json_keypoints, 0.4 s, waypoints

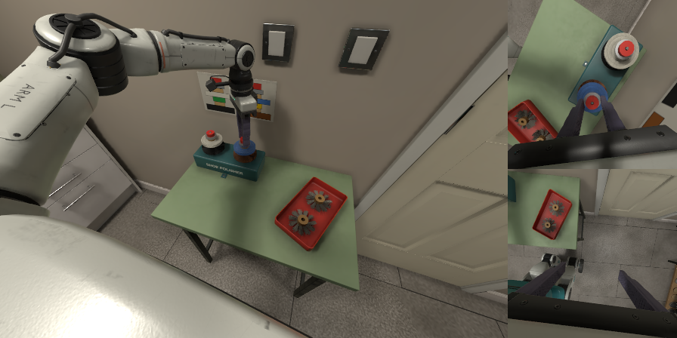R 320 -312 373, 0 0 -100, 0 -100 0, 128. L 595 253 164, 0 0 -100, 73 68 0, 39. Base. Head 22 48. Camera 143 30 546, 62 25 -74, 38 -93 0
{"right": {"points": [319.6, -312.0, 493.3, 319.6, -238.0, 373.3, 319.7, -386.0, 373.3]}, "left": {"points": [595.1, 253.1, 284.4, 616.9, 273.3, 164.4, 573.5, 232.7, 164.4]}, "base": [0.0, 0.0, 0.000], "head": [0.387, 0.831]}

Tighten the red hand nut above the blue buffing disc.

{"right": {"points": [320.3, -311.7, 493.3, 320.3, -237.6, 373.3, 320.4, -385.6, 373.2]}, "left": {"points": [595.6, 252.7, 283.7, 603.3, 259.5, 163.8, 588.3, 245.6, 163.7]}, "base": [0.0, -0.1, 0.000]}
